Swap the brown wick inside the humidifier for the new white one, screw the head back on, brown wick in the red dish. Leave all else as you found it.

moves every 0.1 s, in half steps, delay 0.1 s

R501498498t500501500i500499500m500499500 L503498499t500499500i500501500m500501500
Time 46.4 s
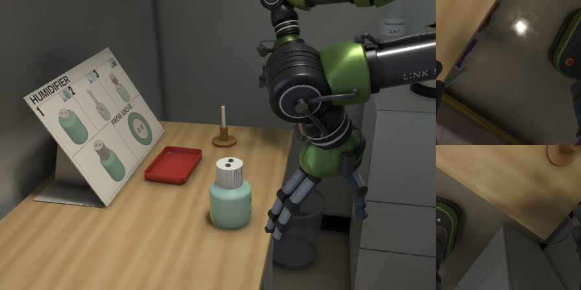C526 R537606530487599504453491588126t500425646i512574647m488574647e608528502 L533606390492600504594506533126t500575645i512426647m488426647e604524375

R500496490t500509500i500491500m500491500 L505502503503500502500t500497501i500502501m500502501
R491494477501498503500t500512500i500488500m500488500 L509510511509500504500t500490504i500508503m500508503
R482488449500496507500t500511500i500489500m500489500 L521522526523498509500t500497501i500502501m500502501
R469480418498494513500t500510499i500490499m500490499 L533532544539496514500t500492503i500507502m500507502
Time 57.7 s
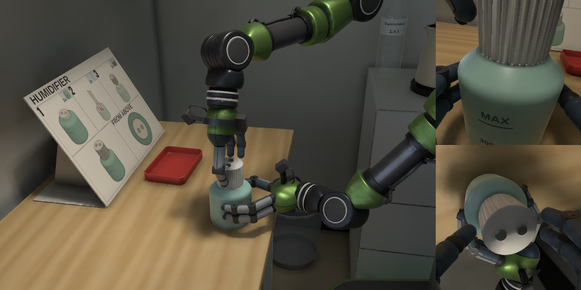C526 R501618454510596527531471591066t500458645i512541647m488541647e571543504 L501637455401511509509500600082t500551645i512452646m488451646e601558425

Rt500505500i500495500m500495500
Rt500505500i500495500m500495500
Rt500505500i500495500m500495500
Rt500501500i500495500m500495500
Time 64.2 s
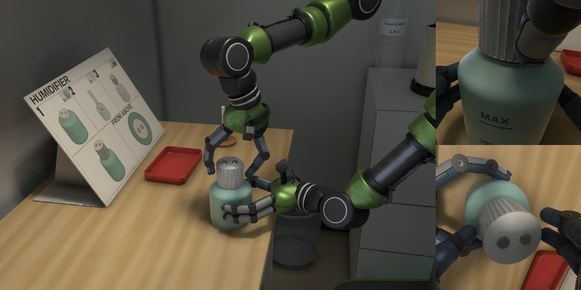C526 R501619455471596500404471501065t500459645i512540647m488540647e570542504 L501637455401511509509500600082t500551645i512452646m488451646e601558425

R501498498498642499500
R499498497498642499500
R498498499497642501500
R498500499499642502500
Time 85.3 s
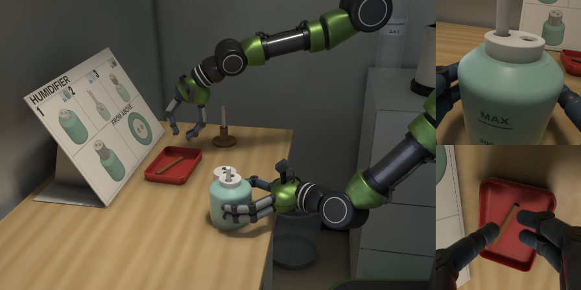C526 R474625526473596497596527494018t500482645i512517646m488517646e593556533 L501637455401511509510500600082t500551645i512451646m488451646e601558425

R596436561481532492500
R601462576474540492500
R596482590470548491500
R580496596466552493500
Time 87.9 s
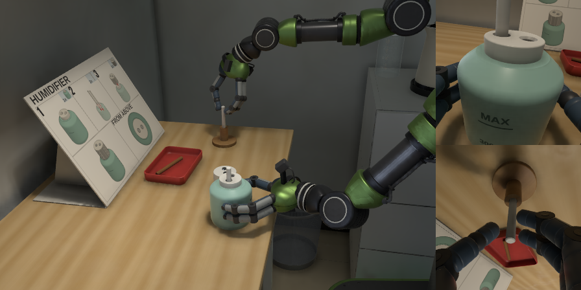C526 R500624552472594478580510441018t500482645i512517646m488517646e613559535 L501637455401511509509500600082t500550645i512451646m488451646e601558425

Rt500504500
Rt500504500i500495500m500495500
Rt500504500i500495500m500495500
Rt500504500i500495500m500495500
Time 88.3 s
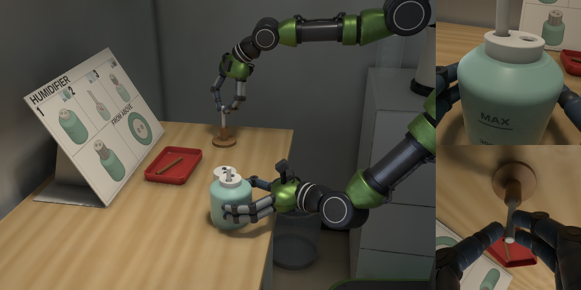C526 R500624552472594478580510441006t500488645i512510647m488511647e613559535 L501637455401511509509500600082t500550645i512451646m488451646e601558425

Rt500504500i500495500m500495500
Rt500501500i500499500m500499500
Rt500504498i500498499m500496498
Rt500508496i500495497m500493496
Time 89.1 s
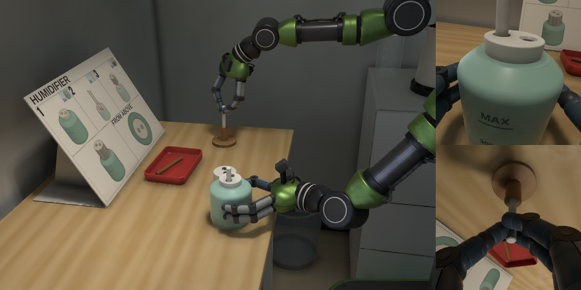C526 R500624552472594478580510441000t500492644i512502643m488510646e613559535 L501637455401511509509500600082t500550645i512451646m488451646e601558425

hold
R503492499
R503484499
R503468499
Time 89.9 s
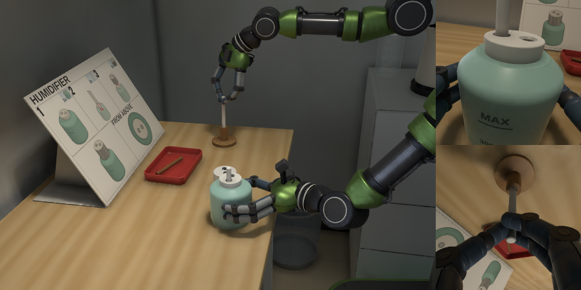C526 R500615552472594478580510441000t500492644i512502644m488510647e614559535 L501637455401511509509500600082t500550645i512451646m488451646e601558425

R503434456500492500500
R504446423500484500500
R506458392500480500500
R507466366498474499500
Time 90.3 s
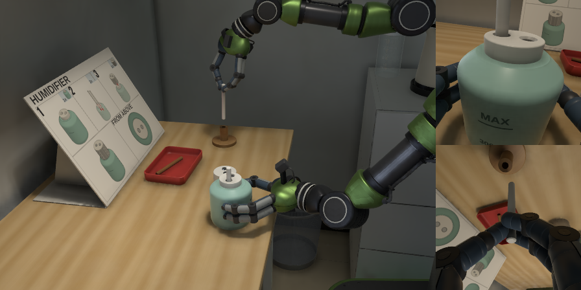C526 R500604541474594477584511447000t500492644i512502644m488510647e615559534 L501637455401511509509500600082t500550645i512451646m488451646e601558425

R507470352498472499500
R507474345498470499500
R506474342500470500500
R506474342497470501500
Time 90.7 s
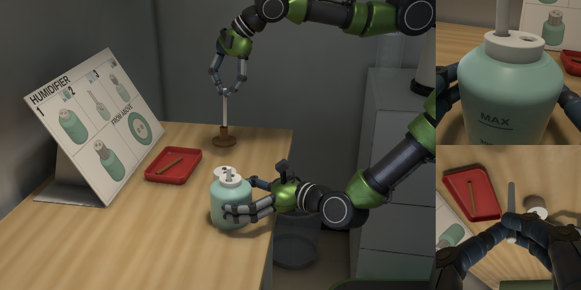C526 R501599515478594473592510461000t500492644i512502644m488510647e614559535 L501637455401511509509500600082t500550645i512451646m488451646e601558425

R506474342497468501500
R506474342497468501500
R506474342498468499500t500506498m500488495
R507474345498470499500
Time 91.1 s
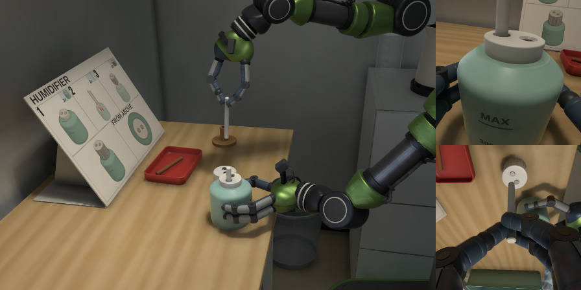C526 R501595488483594469597510478000t500492644i512502644m488510647e607558532 L501637455401511509509500600082t500550645i512451646m488451646e601558425

R506476349498472499500
R507484366497474501500
R506494392499480502500
R504508427499486502500
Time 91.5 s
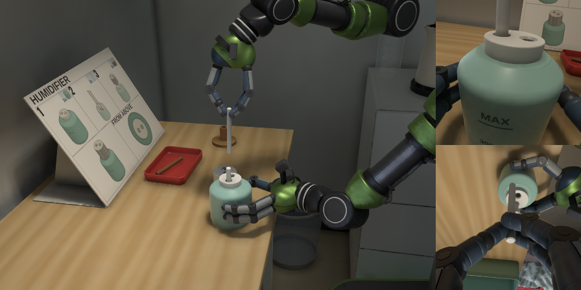C526 R501592467488594467599510492000t500491644i512501644m488509647e600557527 L501637455401511509509500600082t500550645i512451646m488451646e601558425

R504520459500492500500
R502528482498496499500
R502528494
R503522499
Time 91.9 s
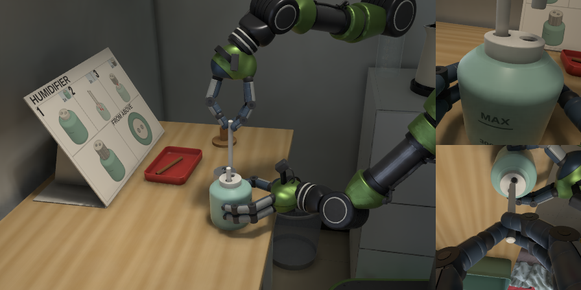C526 R502596459490594467599510497000t500491644i512501644m488509647e597557524 L501637455401511509509500600082t500550645i512451646m488451646e601558425

R502514501
hold
R502502501
hold
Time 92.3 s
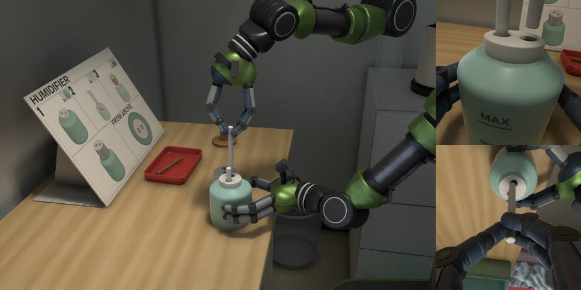C526 R502598459490594466599510497000t500491644i512501644m488509647e597557524 L501637455401511509509500600082t500550645i512451646m488451646e601558425

hold
R502500501
R501502498499500497500
R499506497501500496500
R499506497501500496500
R500506500501500496500
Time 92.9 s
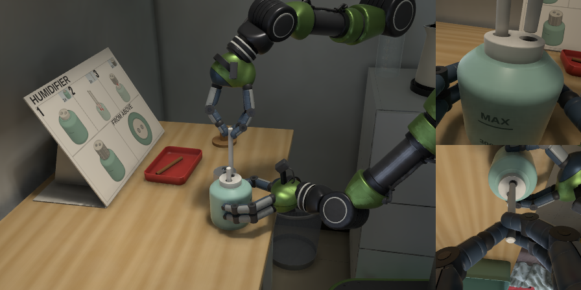C526 R501599459492594466600508497000t500491644i512501644m488509647e596556524 L501637455401511509509500600082t500550645i512451646m488451646e601558425

R502506501
R502506501
R503506499
R503504499
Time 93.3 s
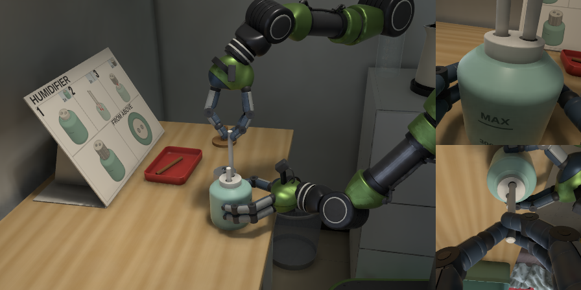C526 R501600459493594466600506497000t500491644i512501644m488509647e596556523 L501637455401511509509500600082t500550645i512451646m488451646e601558425

R503504499
hold
hold
hold
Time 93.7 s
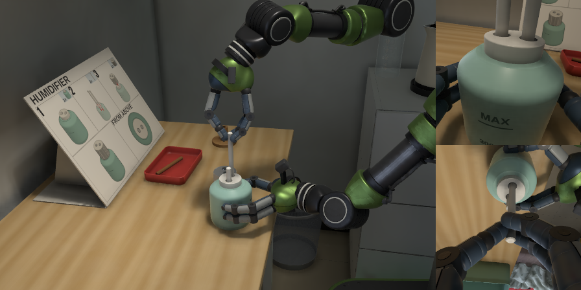C526 R501601459493594466600507497000t500491644i512501644m488509647e596556523 L501637455401511509509500600082t500550645i512451646m488451646e601558425

R502510501
R502520501
R502538501
R503548502
R503556502t500506498m500488494
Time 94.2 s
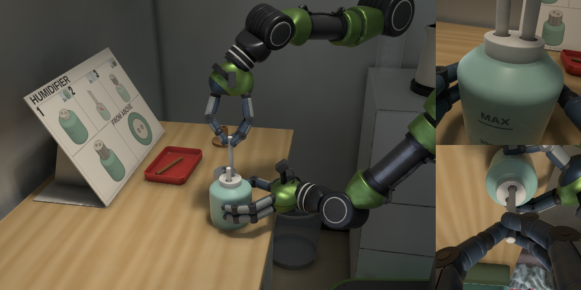C526 R501604459493594466600506497000t500491644i512501644m488509647e596556523 L501637455401511509509500600082t500550645i512451646m488451646e601558425

R503558502
R502554501
R502544501
R502530501
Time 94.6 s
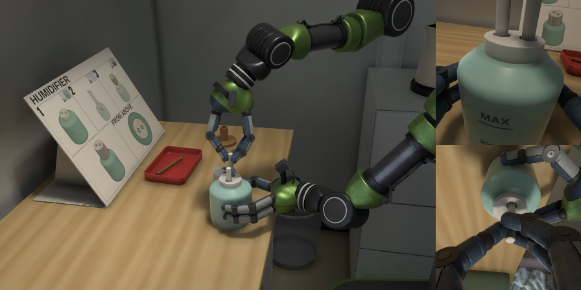C526 R501615459493594466600506497000t500491645i512501644m488509646e595556523 L501637455401511509509500600082t500550645i512451646m488451646e601558425

R502518501t500505498m500491496
R502508501t500502500i500499500m500497499
Rt500499500i500501500m500501500
Rt500498500i500502500m500502500
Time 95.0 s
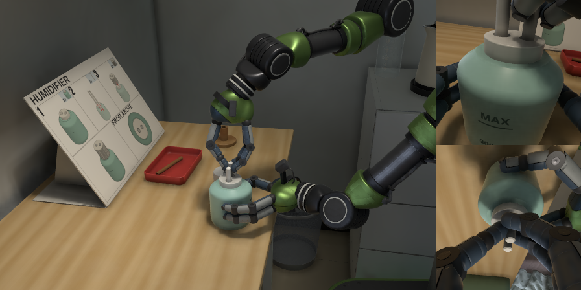C526 R501619459493594466600506497000t500491645i512501644m488510647e595556523 L501637455401511509509500600082t500550645i512451646m488451646e601558425

R503500499t500496500i500504500m500502500
Rt500495500i500505500m500503499
Rt500494500i500511501m500506499
R502498501i500511502m500504500
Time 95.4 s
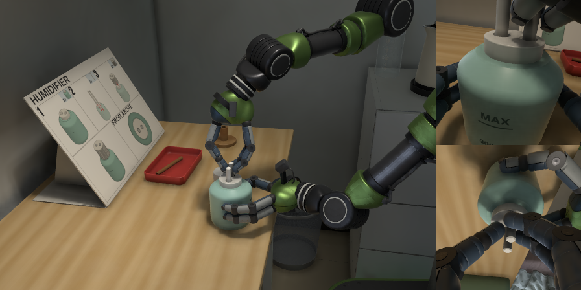C526 R501619459493594466600507497006t500486645i512506644m488513646e595556523 L501637455401511509509500600082t500550645i512451646m488451646e601558425

Ri500509502
hold
hold
Rt500499501i500502501
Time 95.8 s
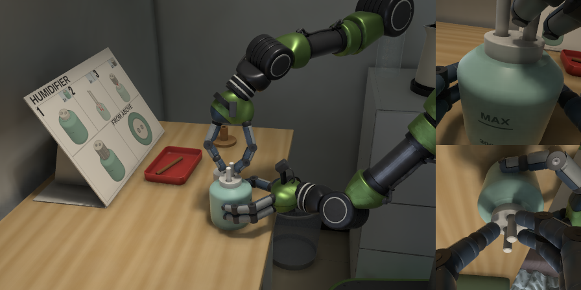C526 R501619459493594466600507497016t500483645i512516646m488517647e595556523 L501637455401511509509500600082t500550645i512451646m488451646e601558425

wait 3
R502496501
R502490501
R502482501
R502476501
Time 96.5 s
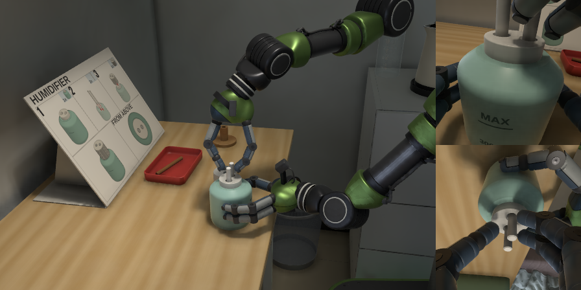C526 R501618459493594466600507497018t500482646i512517647m488517647e595556523 L501637455401511509509500600082t500550645i512451646m488451646e601558425

R503470499
R503464499
R503462499
R501462503t500496500i500504500m500504500
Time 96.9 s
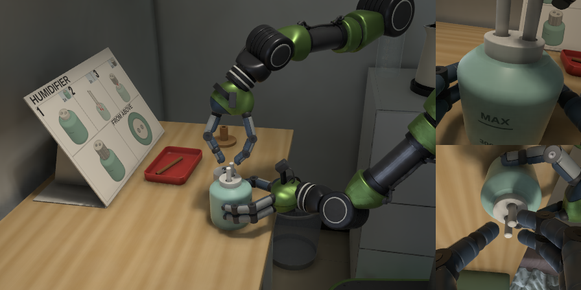C526 R501613459493594466600507497018t500482646i512517647m488517647e596556523 L501637455401511509509500600082t500550645i512451646m488451646e601558425

R500470507504498498500t500488500i500512500m500513500
R499480516506496495500t500480500i500520500m500520500
R496496527510492490500t500480500i500521500m500521500
R495512535512490486500
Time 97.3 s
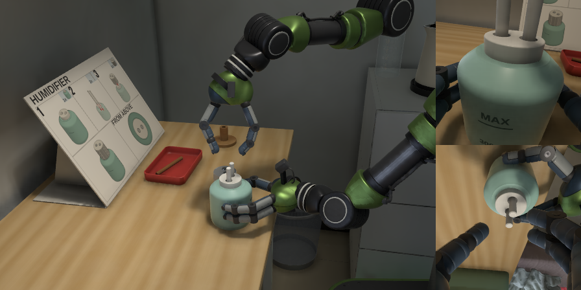C526 R501608461496595469600504499053t500464646i512534647m488534647e595556523 L501637455401511509509500600082t500550645i512451646m488451646e601558425

R493526546516488484500
R492532550519488484500
R493536553520488482500
R493538553520488482500
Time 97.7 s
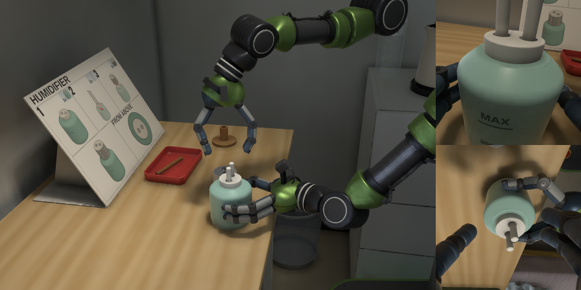C526 R500613468506597477600495505066t500458646i512541647m488541647e591555523 L501637455401511509509500600082t500550645i512451646m488451646e601558425

R493538553520486482500
R494538554521486483500
R493538553521486483500
R494538552521488483500
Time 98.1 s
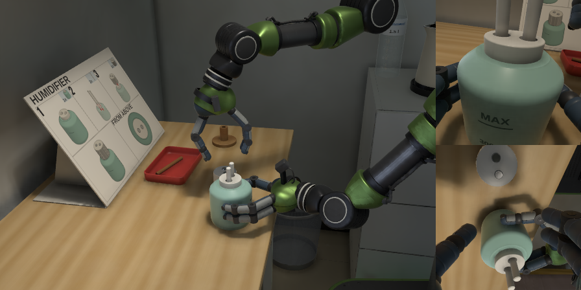C526 R499621478519598491598482512067t500458646i512541647m488541647e584553521 L501637455401511509509500600082t500550645i512451646m488451646e601558425

R494534547520488485500
R495530543519490486500
R497524532514492490500
R497516522509494494500
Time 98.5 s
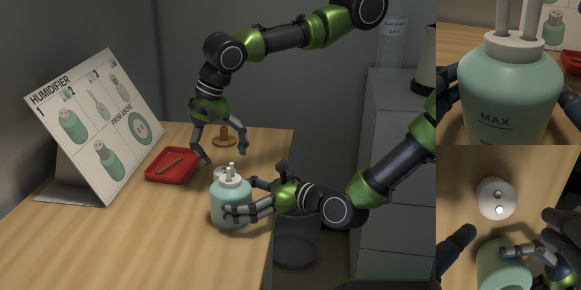C526 R498626485527596502595473516067t500458646i512541647m488541647e579551520 L501637455401511509509500600082t500550645i512451646m488451646e601558425

hold
hold
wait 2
R503506502
R503516502
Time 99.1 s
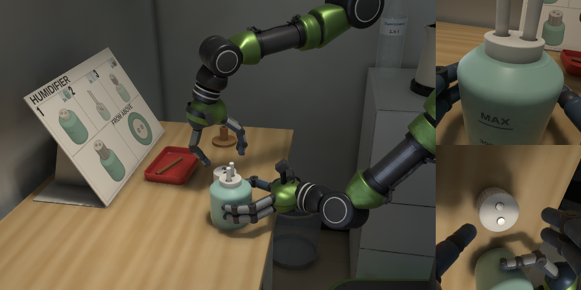C526 R498628487529596505594470517067t500458646i512541647m488541647e576550519 L501637455401511509509500600082t500550645i512451646m488451646e601558425

R503528502
R502536501
R502540501
R502542501
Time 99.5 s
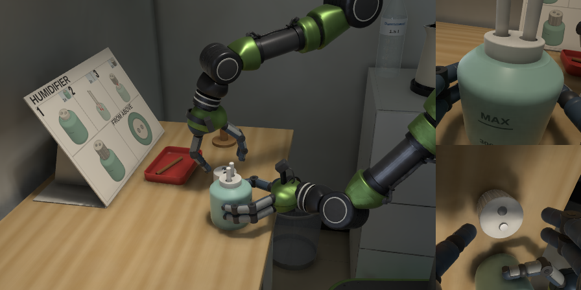C526 R498632488529595505594470517067t500458646i512541647m488541647e575549519 L501637455401511509509500600082t500550645i512451646m488451646e601558425

R502542501500500500500
R502540501
R502534501
R502524501
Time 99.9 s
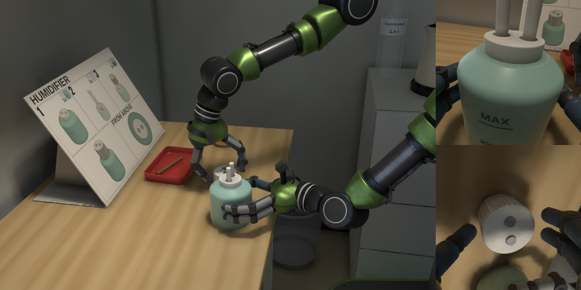C526 R498640488530595505594470517067t500458646i512542647m488541647e571547518 L501637455401511509509500600082t500550645i512451646m488451646e601558425

R502514501
hold
hold
Rt500504500i500496500m500496500
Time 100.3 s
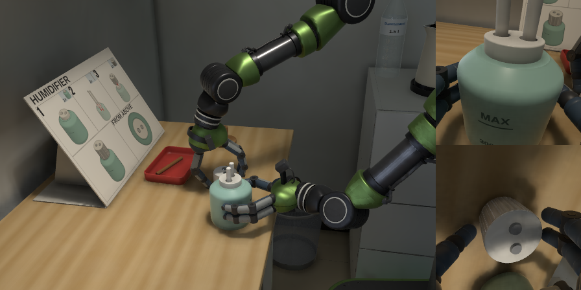C526 R498642488530595505594470517067t500458646i512542647m488541647e570546517 L501637455401511509509500600082t500550645i512451646m488451646e601558425

Rt500505500i500495500m500495500
Ri500495500m500495500
Rt500505500i500495500m500495500
Rt500505500i500495500m500495500
Rt500506500i500495500m500495500
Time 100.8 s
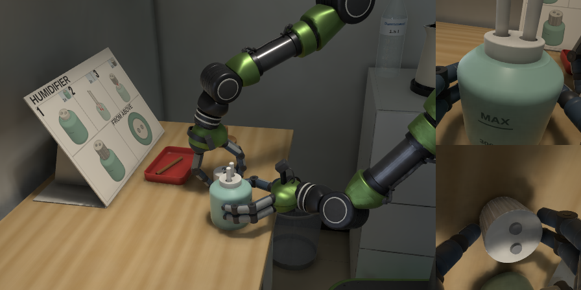C526 R498642488530595505594470517057t500463646i512536647m488536647e570546517 L501637455401511509509500600082t500550645i512451646m488451646e601558425

Rt500501500i500495500m500499500
Rt500504499i500498500m500498500
Rt500510498i500494499m500493499
Rt500516496i500490498m500488498
Rt500517495i500488497m500487497
Ri500487497m500486497
Rt500516496
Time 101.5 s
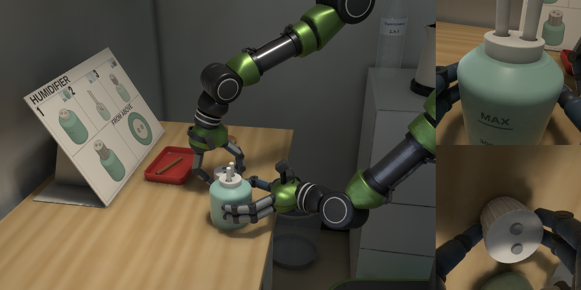C526 R498642488530595505594470517049t500467645i512533646m488533646e570546517 L501637455401511509509500600082t500550645i512451646m488451646e601558425

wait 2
R503490499
R503478499
R502456497
R503434495
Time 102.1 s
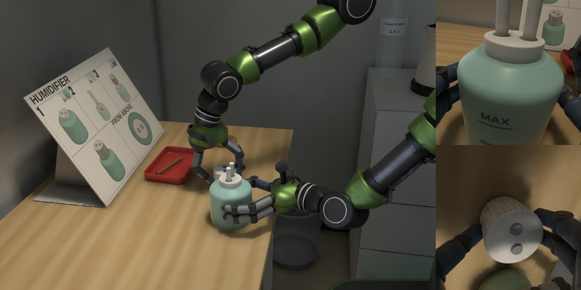C526 R498641488529595505594470517049t500467645i512533646m488533646e571547517 L501637455401511509509500600082t500550645i512451646m488451646e601558425

R502404489500502500500
R505380482500504500500
R505366467500506500500
R507368451500508500500
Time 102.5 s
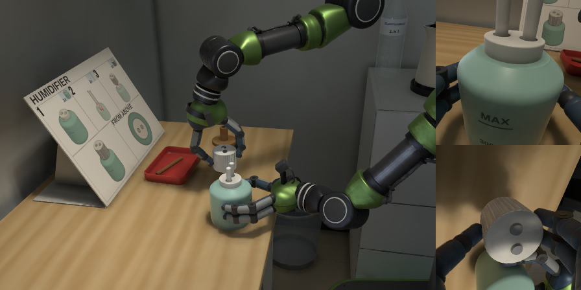C526 R498624485529596505594471516049t500467645i512533646m488533646e576550519 L501637455401511509509500600082t500550645i512451646m488451646e601558425

R508390425500512500500
R511418403500518500500
R513454385500520500500
R513482383500520500500
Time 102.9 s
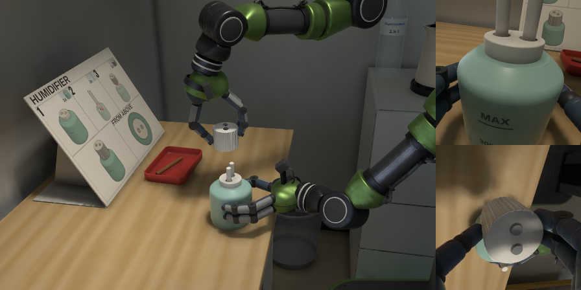C526 R499607472529596502595471508049t500467645i512533646m488533646e576549515 L501637455401511509509500600082t500550645i512451646m488451646e601558425

R512504401500516500500
R508516428500512500500
R505526460
R504532483
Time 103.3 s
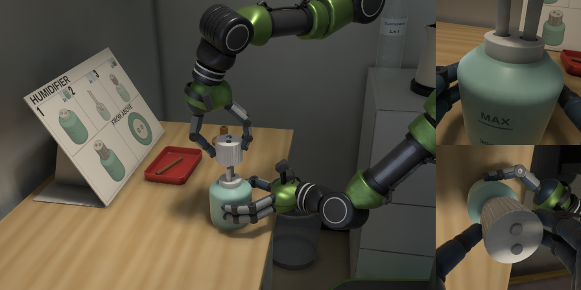C526 R500608456529596500596471499049t500467645i512533646m488533646e572544506 L501637455401511509509500600082t500550645i512451646m488451646e601558425

R504534498499502502500
R503530502
R502522501
R502516501
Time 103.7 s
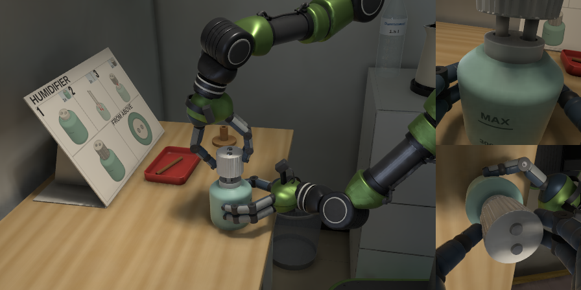C526 R500613455529596500596471498049t500467645i512533646m488533646e571543505 L501637455401511509509500600082t500550645i512451645m488451646e601558425

hold
hold
hold
hold
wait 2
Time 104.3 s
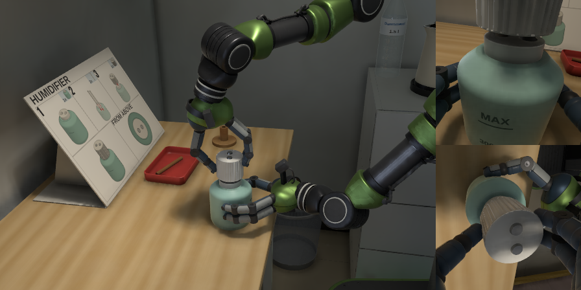C526 R500615455528596499596472498049t500467645i512533646m488533646e571543505 L501637455401511509509500600082t500550645i512451645m488451646e601558425

R502498504
hold
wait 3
R502502501501500498500
R502504501
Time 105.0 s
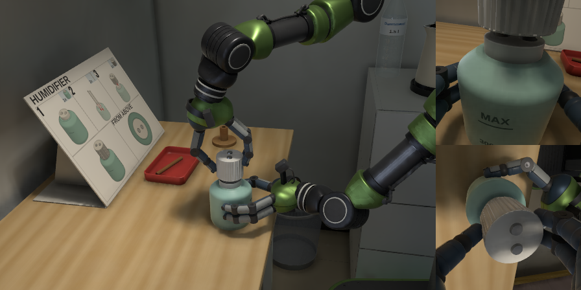C526 R500615455528596499596472498049t500467645i512533646m488533646e571543505 L501637455401511509509500600082t500550645i512451645m488451646e601558425

R502508501
R502508501
R502510501
R501510503
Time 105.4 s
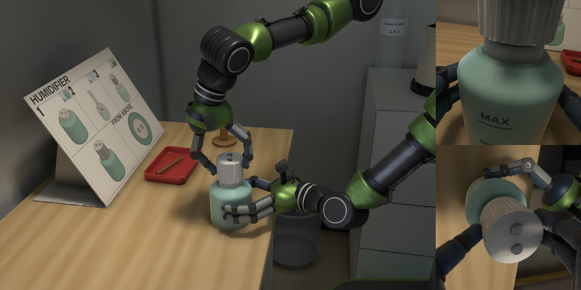C526 R500617455529596500596471498049t500467645i512533646m488533646e570542504 L501637455401511509509500600082t500550645i512451645m488451646e601558425

R501510503
R502508501t500515497i500487497
hold
R502502501500500500500
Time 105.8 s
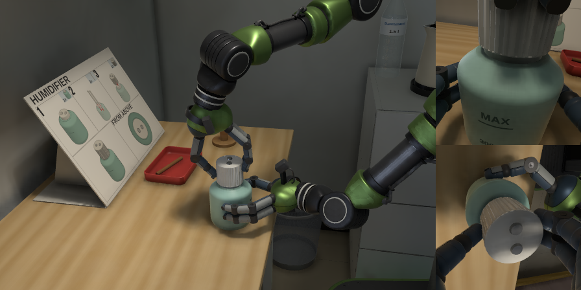C526 R500618455529596500596471498049t500467645i512533646m488533646e570542504 L501637455401511509509500600082t500550645i512451645m488451645e601558425

hold
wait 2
R502500504500524500500
R504500505500550500500
R504500508500588500500
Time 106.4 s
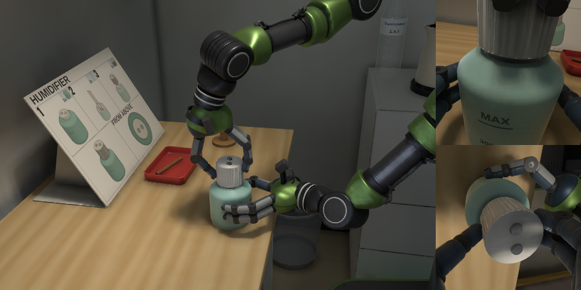C526 R500618455529596498595471492049t500467645i512533646m488533646e570542504 L501637455401511509509500600082t500550645i512451646m488451646e601558425

R504500508500616500500
R506500509500634500500
R507500507500640500500
R508500506500642500500
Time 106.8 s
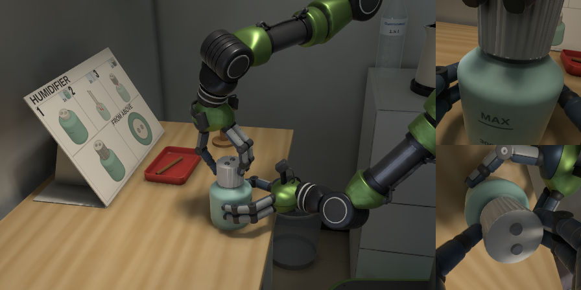C526 R501619456522596480570470435049t500467645i512533646m488533646e570543504 L501637455401511509510500600082t500550645i512451645m488451645e601558425

R509500504500642500500
R509500501501642498500
R509500501499642497500
R508500498498642499500
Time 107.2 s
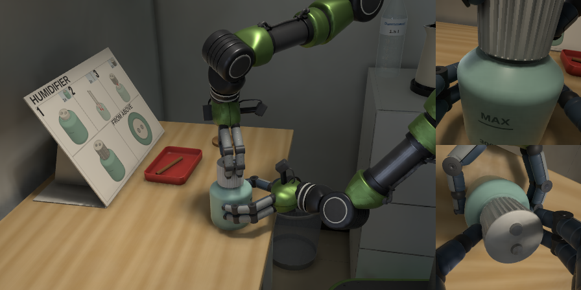C526 R501619456502596470509470405049t500467645i512533646m488533646e571543505 L501637455401511509509500600082t500550645i512451645m488451645e601558425

R508500498500642500500
R507500497500642500500
R505500496498642499500
R503500495498642499500
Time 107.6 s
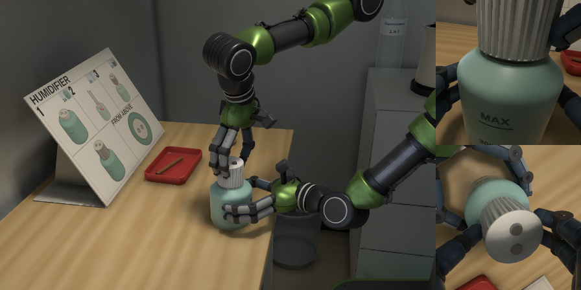C526 R502619455479595479435470430049t500467645i512533646m488533646e571543504 L501637455401511509509500600082t500550645i512451645m488451645e601558425

R503500495498642499500
R502500494500642500500
R502500494499642502500
R499500494499642502500
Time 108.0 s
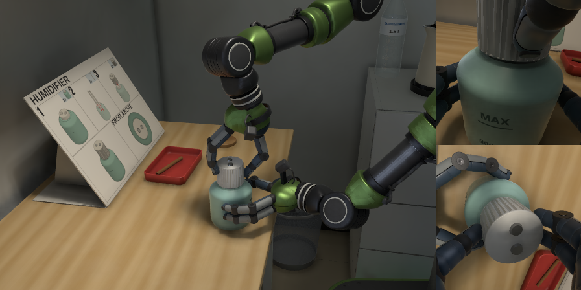C526 R502619455470596501404470501049t500467645i512533646m488533646e570542504 L501637455401511509509500600082t500550645i512451645m488451645e601558425

R498500496499642502500
R497500498499642502500
R496500499499642502500
R496502499499642502500
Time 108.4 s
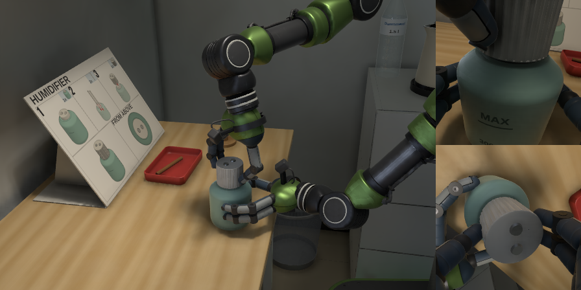C526 R501619454480595523437470571049t500467645i512533646m488533646e570542503 L501637455401511509509500600082t500550645i512451645m488451645e601558425

R494502501499638502500
R496500502499620502500
R496500502499592502500t500511498i500490498m500490498
R499502502501556503500t500504500i500497500m500496500
